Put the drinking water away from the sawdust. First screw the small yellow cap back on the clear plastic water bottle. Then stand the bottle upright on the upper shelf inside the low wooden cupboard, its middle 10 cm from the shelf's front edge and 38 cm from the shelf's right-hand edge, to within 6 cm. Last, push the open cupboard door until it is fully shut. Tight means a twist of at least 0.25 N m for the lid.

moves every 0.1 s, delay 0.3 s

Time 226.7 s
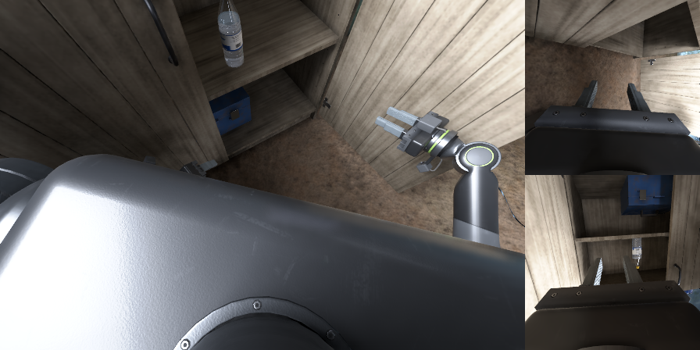C569 R583616341438527574423502436039e607617231 L456650315537569562568434532056e422615210

R546503474499504499500
R546502474499504498493
R546501474500504498500
R546499475500504499493
R547498476500505499500
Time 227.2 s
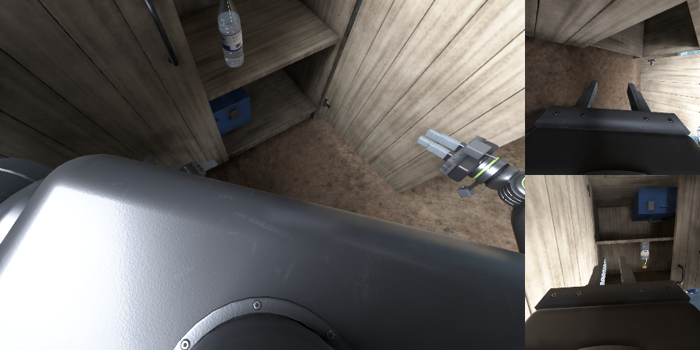C569 R609618326446530578418503442018e624600213 L456650316537569562568434532056e422615210

R547497478500505498496
R548496479501504499500
R548495483501504499497
R549493489502504499500
R547491499502504500500
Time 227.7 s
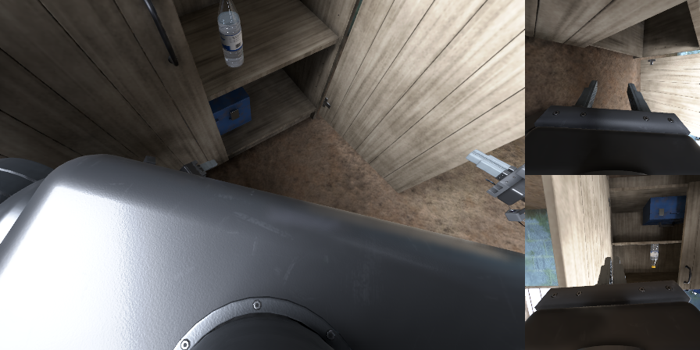C569 R636618313453532582414505449003e633581204 L456650316537569562568434532056e422615210

R544490509502503500500
R537490522503502500500
R529489532503501501500
R516490540502499502500
R503491542501497503500
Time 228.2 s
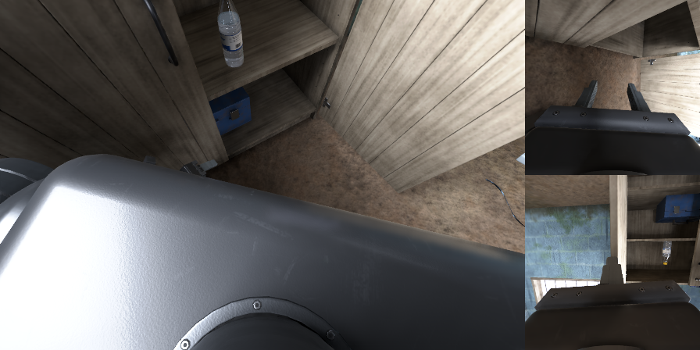C569 R662614312459529586411508455000e637578211 L456650316537569562568434532056e422615210

R492493537500495503500
R486494528500495503500
R485496518500495503500
R487498509500496502500
R492499503
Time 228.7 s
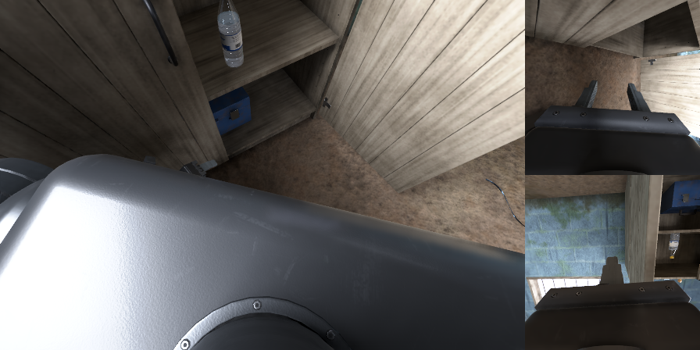C569 R666609332452524585413504450000e636584239 L456650315537569562568434532056e422615210

hold
R499498500
hold
R498499499
R494500496500499500500
R488500493500498501500
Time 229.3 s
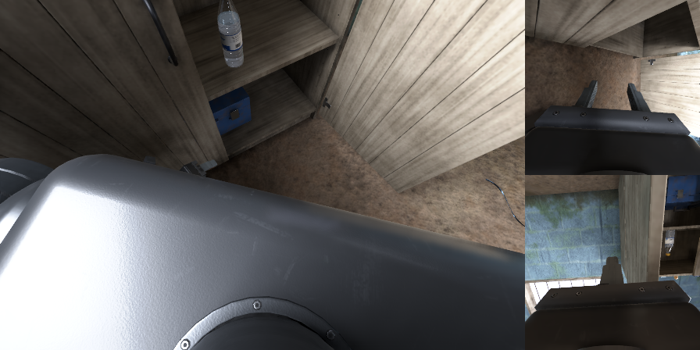C569 R661609336448523582416502446000e635585244 L456650315537569562568434532056e422615210

R479501488500496501500
R470502483500494502500
R463503479499493502500
R457504476499492502500
R454504477500493503500
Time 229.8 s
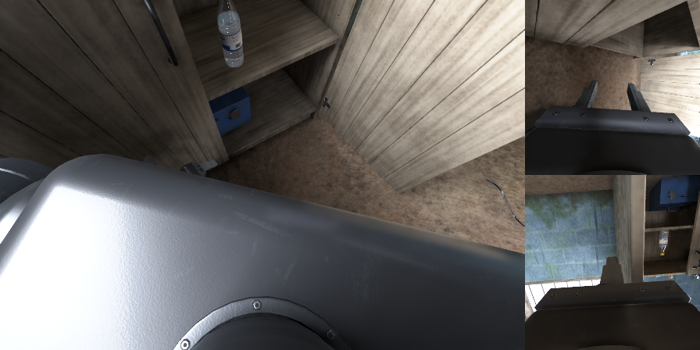C569 R655610332444523580418501443000e635587238 L456650315537569562568434532056e422615210

R453505479500493503500
R453506481499493502500
R453506484499493502500
R452505486499494502500
R451505488499495501500
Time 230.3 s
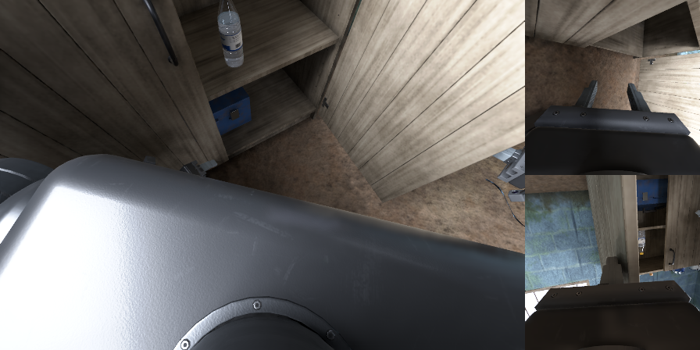C569 R628613320432521571427496432000e632590217 L456650316537569562568434532056e422615210

R451505492499495501500
R451506495499495501500
R452506499
R452505503500498500500
R453505508500498499500
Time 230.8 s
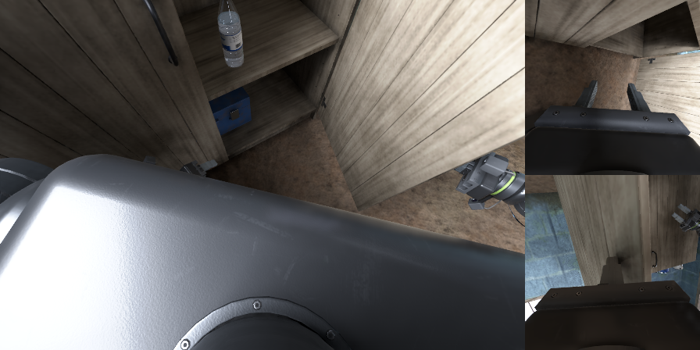C569 R604616314426520564434493426000e627594210 L456650316537569562568434532056e422615210

R454505512
R456505516499500499500
R456504519499500498500
R457504523499501497500
R459504524
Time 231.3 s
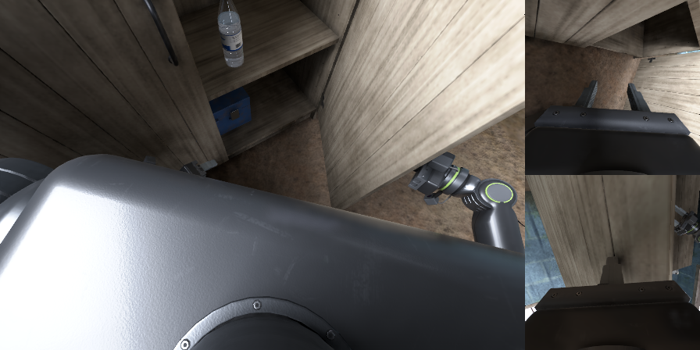C569 R576620319424521562436492424000e609614213 L456650316537569562568434532056e422615210

R461504526500501498500
R462504529499502497500
R463504531499502496500
R465503532499501497500
R467503533498500497500
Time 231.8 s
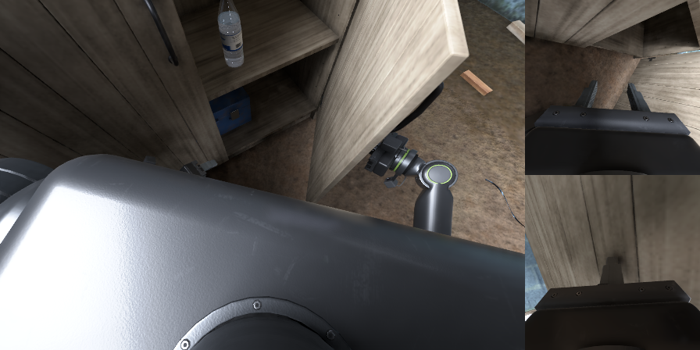C569 R553623333427525564433494426000e583629229 L456650316537569562568434532056e423615210

R467503535498499496500
R468502536499499496500
R470502536499498497500
R471502537498498497500
R471501538498497497500
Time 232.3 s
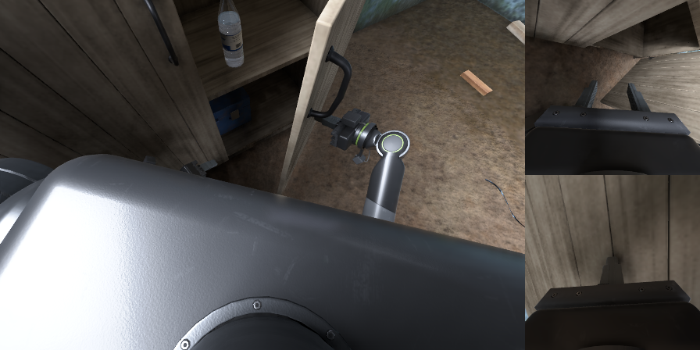C569 R536625350428530563433497426000e564631245 L457650315537569562568434532056e423615210

R473500537499496496500
R475500535499496496500
R477500532499496497500
R479500528499496498500
R484499523499497498500
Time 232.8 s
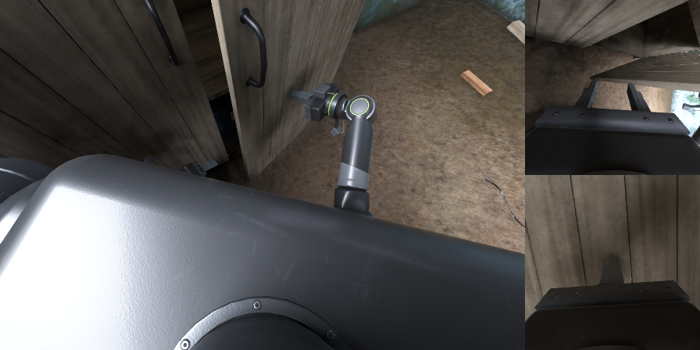C569 R520626371427536557438499421000e552624267 L457650315537569562568434532056e423615209

R487499519
R491499514500499499500
R494499509
R497499505
R498499503
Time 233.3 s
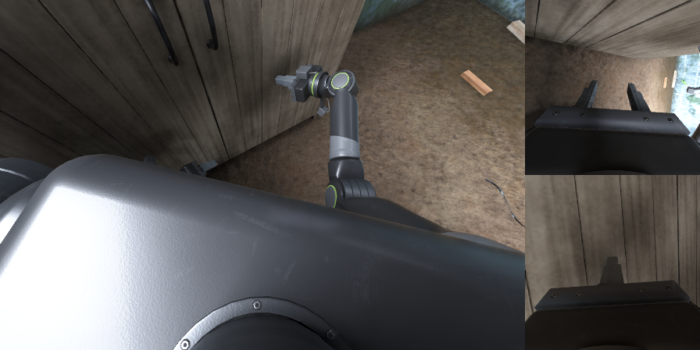C569 R509626385425540552443499418000e550614284 L457650315537569562568434532056e423615209

hold
R500499500
hold
hold
hold
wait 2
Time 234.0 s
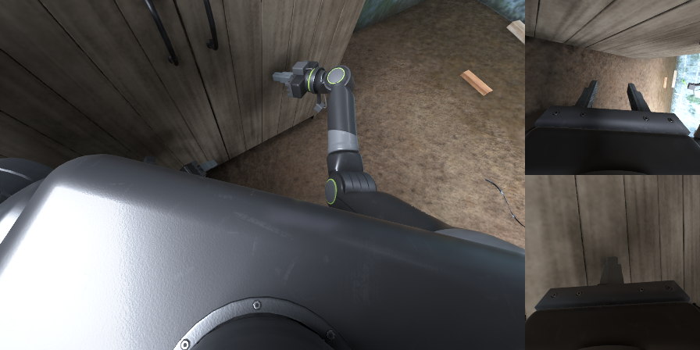C569 R508626387425540552443500418000e549613286 L457650315537569562568434532056e423615209

R501500500
hold
R501499500
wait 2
R504499496
R508499492500500500532
R514499487
R519499482500500500540
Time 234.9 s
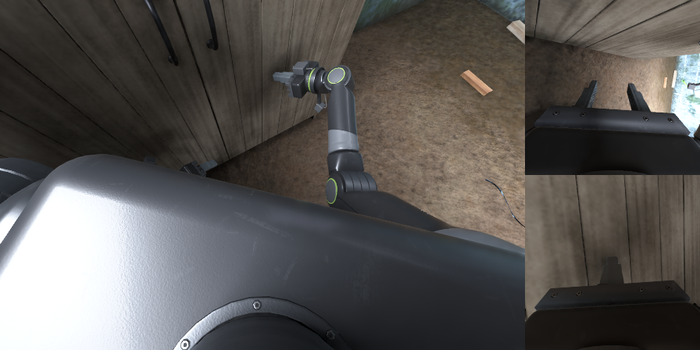C569 R508626387425540552443500418000e550613286 L457650315537569562568434532056e423615209

R524499477500500500540
R527499475500500500540
R525499477500500500540
R522500480501500500540
R515500486501499501539
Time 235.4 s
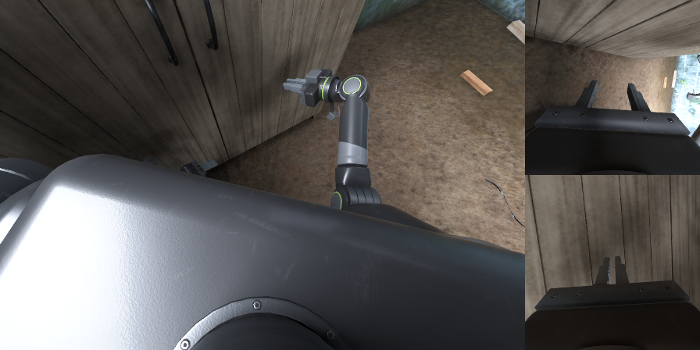C569 R518626378425541552443500418016e554618279 L457650315537569562568434532056e423615209

R509500491
R505499495500500500500
hold
hold
hold
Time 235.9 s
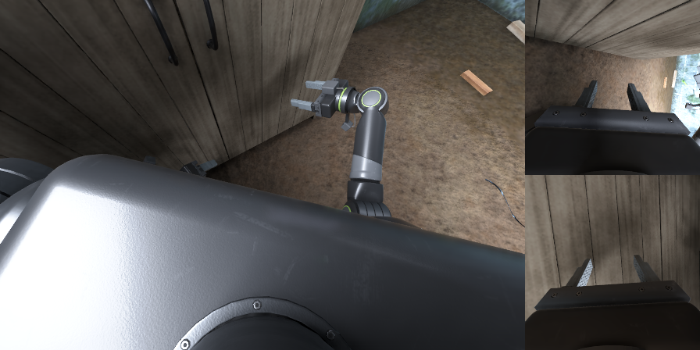C569 R527626370425540552443500418077e560622271 L457650315537569562568434532056e423615209

hold
hold
hold
hold
hold
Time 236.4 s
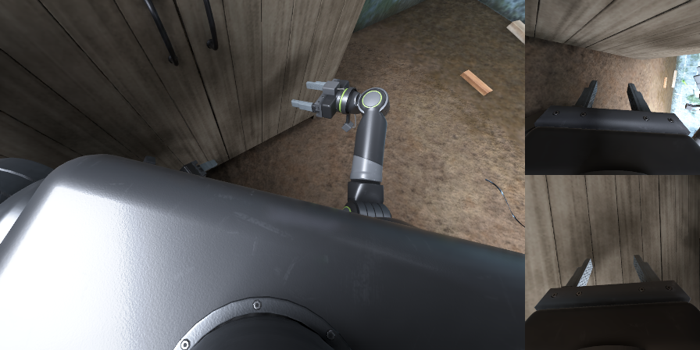C569 R528626370425540552443500418077e560623271 L457650315537569562568434532056e423615209

hold
hold
hold
hold
hold
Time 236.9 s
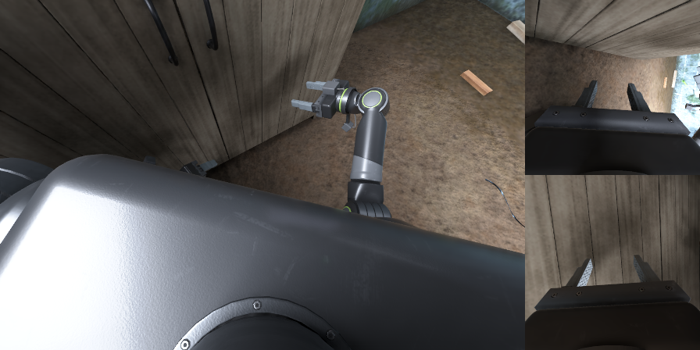C569 R528626370425540552443500418077e560623271 L457650315537569562568434532056e423615209

done
